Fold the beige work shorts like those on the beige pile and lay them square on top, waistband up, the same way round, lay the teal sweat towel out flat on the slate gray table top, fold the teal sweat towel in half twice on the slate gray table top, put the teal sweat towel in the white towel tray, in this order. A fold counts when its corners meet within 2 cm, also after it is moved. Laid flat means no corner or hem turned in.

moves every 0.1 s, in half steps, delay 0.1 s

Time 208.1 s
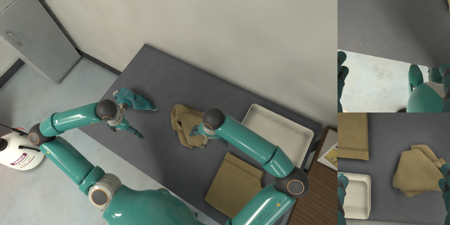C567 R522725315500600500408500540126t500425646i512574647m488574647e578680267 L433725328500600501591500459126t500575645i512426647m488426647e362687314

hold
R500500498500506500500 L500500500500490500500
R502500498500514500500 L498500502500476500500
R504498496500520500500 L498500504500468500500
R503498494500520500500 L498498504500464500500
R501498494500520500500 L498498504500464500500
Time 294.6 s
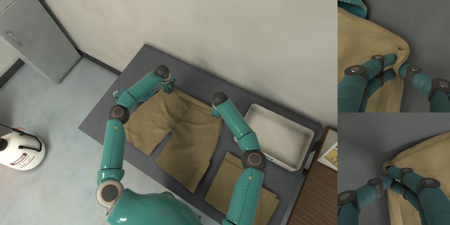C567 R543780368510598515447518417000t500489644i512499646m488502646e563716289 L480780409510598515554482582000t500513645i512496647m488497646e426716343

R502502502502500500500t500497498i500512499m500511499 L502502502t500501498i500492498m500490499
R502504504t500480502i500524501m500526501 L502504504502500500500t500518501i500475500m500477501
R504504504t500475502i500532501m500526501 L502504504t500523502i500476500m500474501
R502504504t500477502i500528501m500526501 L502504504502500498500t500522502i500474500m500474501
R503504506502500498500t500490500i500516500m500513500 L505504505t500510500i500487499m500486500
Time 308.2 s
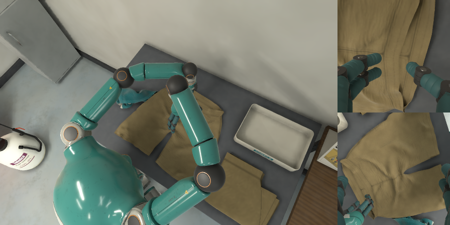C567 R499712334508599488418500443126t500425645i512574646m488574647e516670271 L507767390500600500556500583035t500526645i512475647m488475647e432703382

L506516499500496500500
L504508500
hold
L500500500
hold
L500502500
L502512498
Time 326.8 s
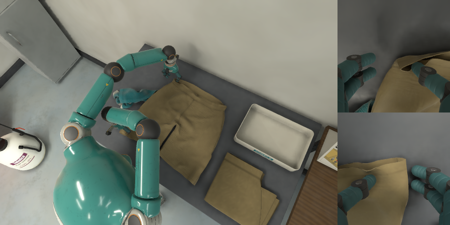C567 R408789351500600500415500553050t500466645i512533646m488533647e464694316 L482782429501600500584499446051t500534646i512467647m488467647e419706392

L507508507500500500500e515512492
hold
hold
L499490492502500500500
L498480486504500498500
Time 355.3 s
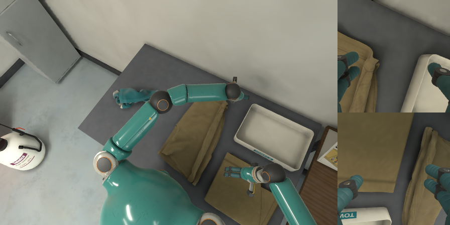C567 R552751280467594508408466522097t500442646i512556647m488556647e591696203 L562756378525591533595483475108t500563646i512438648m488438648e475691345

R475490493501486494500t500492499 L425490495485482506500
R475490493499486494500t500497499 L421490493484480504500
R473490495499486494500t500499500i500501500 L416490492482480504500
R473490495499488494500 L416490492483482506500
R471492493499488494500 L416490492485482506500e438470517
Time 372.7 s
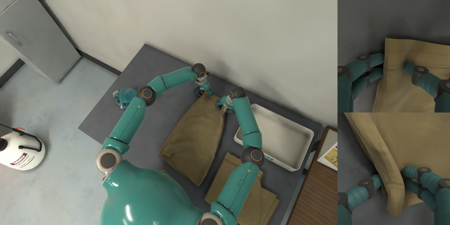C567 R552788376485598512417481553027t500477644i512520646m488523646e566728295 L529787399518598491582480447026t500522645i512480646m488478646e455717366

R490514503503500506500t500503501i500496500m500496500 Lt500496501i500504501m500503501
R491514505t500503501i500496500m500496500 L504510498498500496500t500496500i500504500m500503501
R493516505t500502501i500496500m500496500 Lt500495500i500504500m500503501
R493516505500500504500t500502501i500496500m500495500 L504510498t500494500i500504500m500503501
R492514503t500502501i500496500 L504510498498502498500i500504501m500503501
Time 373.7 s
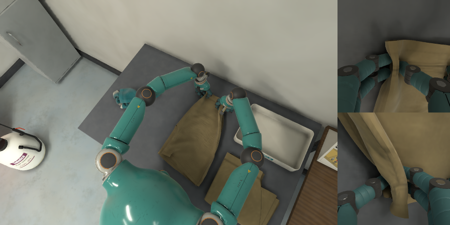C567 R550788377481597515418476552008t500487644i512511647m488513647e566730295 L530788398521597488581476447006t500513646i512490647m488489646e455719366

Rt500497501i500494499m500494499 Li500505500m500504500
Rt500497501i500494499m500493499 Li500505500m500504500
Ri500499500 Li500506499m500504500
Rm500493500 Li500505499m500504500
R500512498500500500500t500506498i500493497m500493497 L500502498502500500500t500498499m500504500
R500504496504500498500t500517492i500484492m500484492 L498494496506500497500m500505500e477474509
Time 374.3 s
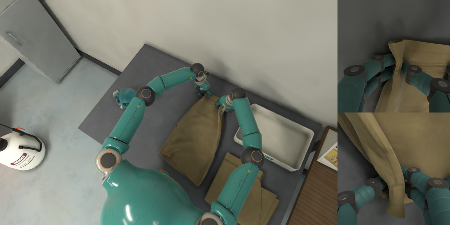C567 R549788378480597516418475552006t500486645i512508647m488509648e566730294 L530788398522597488581475447003t500515646i512497647m488493647e454718367

R499492492506500497500t500528485i500476487m500476486 L495484495507500493500m500505500e465468514
R499478490508500497500t500528484i500476487m500476486 L493472491507500493500m500506500
R497468492509500495500 L491466491507500493500t500488496i500507497m500507497
R497464490507500495500 L491464491505500493500t500477489i500516492m500515492
R497462490508500497500 L491464491505500495500t500467481i500524486m500522486
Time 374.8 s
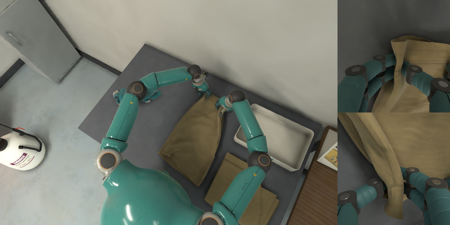C567 R548783376483596522417474550001t500489644i512506646m488507647e572728290 L528782396528596494579474445000t500515646i512499646m488498647e446711369

R499462490508500497500 L489462493507500495500t500467480i500523486m500522486
R499462490508500497500e520476484 L489462493507500495500
R499464490508500497500 L487464493505498495500
R501468490507500495500 L489468493505498493500t500469481
R501468492507500495500 L489470495507500493500
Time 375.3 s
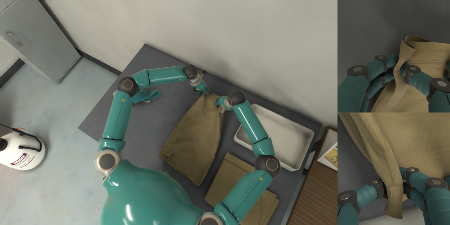C567 R547771374486594531416472547001t500489644i512506646m488508647e578722285 L526770393534594500578472444000t500513646i512501646m488499646e436702371

R501474494508502497500 L492476497507500495500
R501480494508502497500 L492482499507500495500
R504490496506500497500 L494488501
R504496498
hold
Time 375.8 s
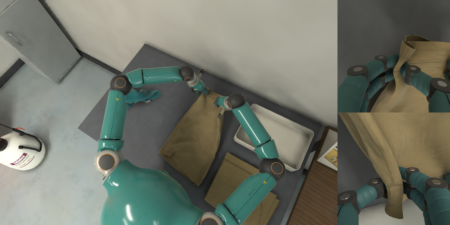C567 R546767373488592536415471545000t500489644i512506646m488508647e580721282 L525766392538592505576471442000t500513645i512501646m488499646e431699371

hold
hold
R504492496504502496500 L494492501506500497500
R501482492509502493500 L491482495511500495500
R499472488511502491500 L489474491513498492500e475470495
R496468486511502491500 L489470489513498494500
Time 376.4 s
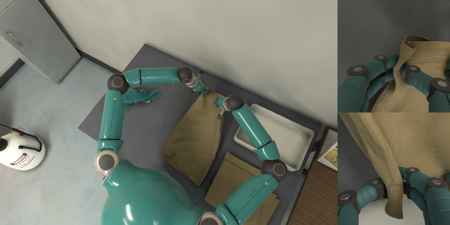C567 R546764372491591541415472544000t500490644i512506646m488508647e581720281 L525763391541591509575472440000t500513645i512501646m488499646e429697371

R496464486511502491500 L487466489511500495500
R496462486511502491500 L487466489511500493500
R496456486513500490500 L487460489513500492500
R496454484513500492500 L484456486513500494500
R494452485511502493500 L484454484511498495500
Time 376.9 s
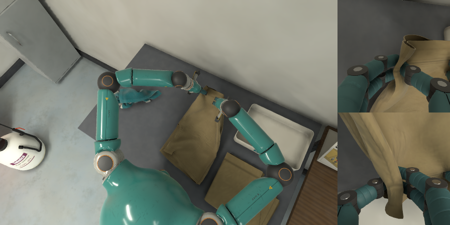C567 R543754369498586551412474540000t500490644i512506646m488508647e584715277 L522753387548586520573474437000t500513645i512501646m488499646e421689369

R494448485511502491500 L484454486511498495500
R492448483511502491500 L484454486513500492500
R494450483511502491500 L486452484513500492500e472472485
R494448483513502492500 L484452484513498494500
R494448483513502492500e504470485 L484452484511498495500
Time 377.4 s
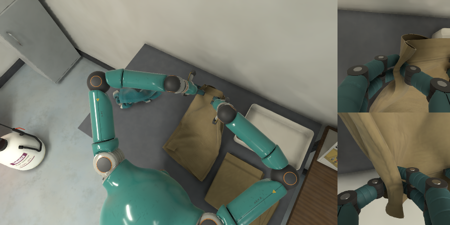C567 R540739364505579561411476538000t500490644i512506646m488508647e586708273 L518738381554578530571476434000t500513645i512501646m488499646e412681365

R494450483511502491500 L486456485511500495500
R494454485511502491500 L486458485513500494500
R494456485509502493500 L486458485511498495500
R494456483507502495500 L486458485509498495500
R492454481507500495500 L484458484507498495500
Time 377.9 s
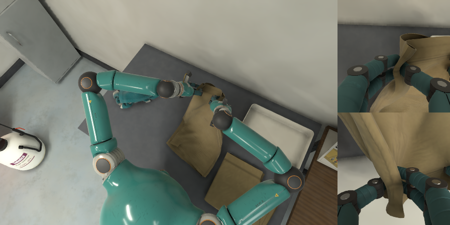C567 R538727360510572569409478536000t500490644i512506646m488508647e586702271 L515727376559571538570478432000t500513645i512501646m488499646e406678362

R492456481507500493500 L484460482508500497500
R492456481509502493500 L484458482508500497500
R490456479509502495500 L484458482508498497500e480482484
R490454479507502495500 L484458480507498495500
R490454479507502495500 L484458480507498495500
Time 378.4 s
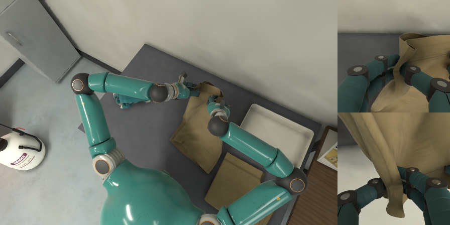C567 R534715354513566574408480534000t500490644i512506646m488508647e585696269 L511715371562566543569480430000t500512645i512501646m488499646e401674359

R490454479507502495500 L484458480510500497500e484502498
R491456479507500495500 L484458480508500497500e486504500
R492456481507500495500 L484458482507498495500e488502497
R492456483507502495500 L486458482507498495500e490502497
R492456483507502495500 L486460484508498497500
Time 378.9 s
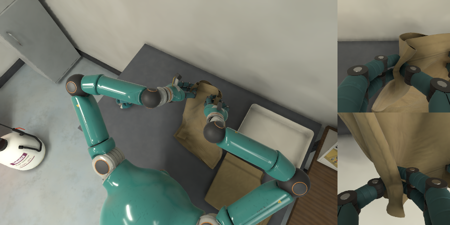C567 R531705350516560578407482533000t500490644i512506646m488508647e584691268 L508705365565560547568482429000t500512645i512501645m488499646e398674358

R492458483507502493500e491472493 L486460485508500497500
R492458485507502493500e491472491 L488460487507500495500e494498497
R494460487507502495500 L489460489507498495500e498504502
R497462490507500495500 L491464493508498497500
R497460492507500495500 L493464495510500497500
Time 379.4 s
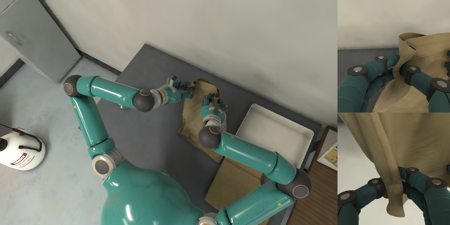C567 R529693346519553582406485532000t500490644i512506646m488508647e582684266 L505693361568553551567484428000t500512645i512501645m488499646e396674357

R499460494507502495500 L496462496508500497500
R497460494506502497500 L496462496506498497500e504502504
R499460494506502497500 L496462498506498497500
R500458496505500495500 L496462500506498497500
R500456496505500495500 L496458498504500498500
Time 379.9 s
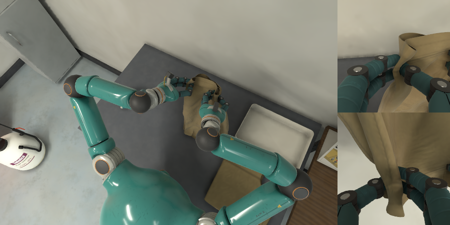C567 R528684345521548585406486531000t500490644i512506646m488508647e580681266 L504684360569548554567486427000t500512645i512501645m488499646e396674357

R500458496506502497500 L496460498504500498500
R500460496506502497500 L496462498506498497500
R500460496506500497500 L498462498506498497500e511500505
R502460496506500497500 L498462498506500497500
R502462498506502497500 L498466500504500498500
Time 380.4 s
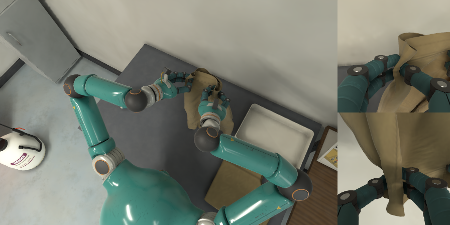C567 R527674344522544587405487530000t500490644i512506646m488508647e578677265 L504674359571543556566487426000t500512645i512501645m488499646e397672356

R500466498505502495500t500525485 L498468500504498498500
R500466496 L496470500506498497500
R502470496504500498500 L498472500506500497500
R502474498506500497500 L498476500506500497500
R502478498508502497500 L498480500506498497500e507502505
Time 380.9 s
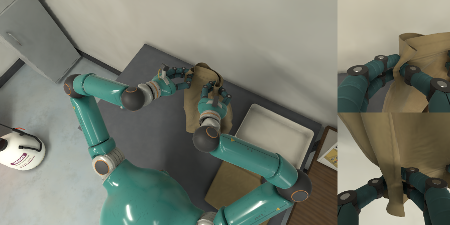C567 R527665344523539589405489530000t500490644i512506646m488508647e576673264 L504665358572538558566489425000t500512645i512501645m488499646e399670355

R500482498506502497500 L498484500504498498500e511504507
R500488498 L498492502502500498500e504504504
R502494500 Le500504502
L498498500
hold
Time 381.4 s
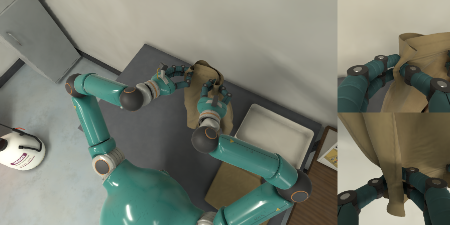C567 R527663344524537590405489530000t500490644i512506646m488508647e576672264 L504663358573536559566489425000t500512645i512501645m488499646e400671356

hold
hold
hold
hold
hold
